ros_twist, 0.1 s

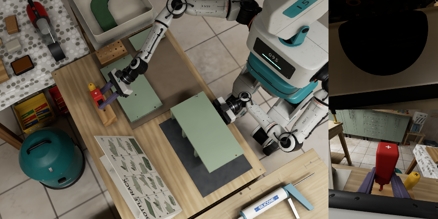R 778 -423 175, 85 -18 -50, -20 -98 0, 42. L 484 -68 59, 98 -21 0, 21 98 0, 16. Base. Camera 937 314 1628, -22 -32 -92, -75 66 -5

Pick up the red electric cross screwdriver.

right_twist: {linear: {x: -0.019, y: 0.008, z: 0.190}, angular: {x: 0.00, y: 0.00, z: 0.00}}
right_gripper: {position: 0.032}
left_twist: {linear: {x: 0.000, y: 0.000, z: 0.000}, angular: {x: 0.00, y: 0.00, z: 0.00}}
left_gripper: {position: 0.000}
cmd_vel: {linear: {x: 0.000, y: 0.000}, angular: {z: 0.00}}
